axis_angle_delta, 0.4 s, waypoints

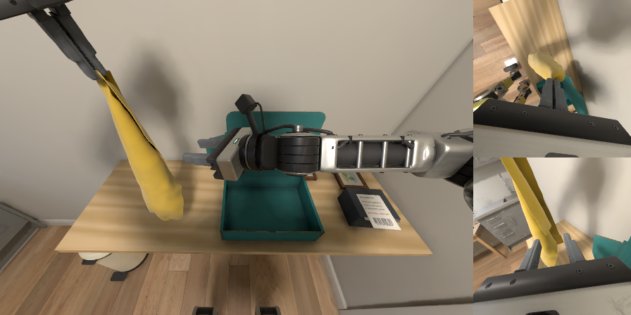R 379 88 311, 37 88 -30, 91 -41 -7, 45. L 387 219 473, 24 0 -97, 79 -58 20, 2. Base. Head 0 45. Camera 121 0 545, 71 0 -71, 0 -100 0

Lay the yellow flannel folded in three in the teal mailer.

right position: -0.6 0.6 -0.4; rotation: 0.50 -0.73 0.47 7.4
left position: 0.0 0.0 0.1; rotation: -0.26 0.02 0.97 7.4; gripper: 0.0
base: 0.0 0.0 0.0
head: 0.1 0.0
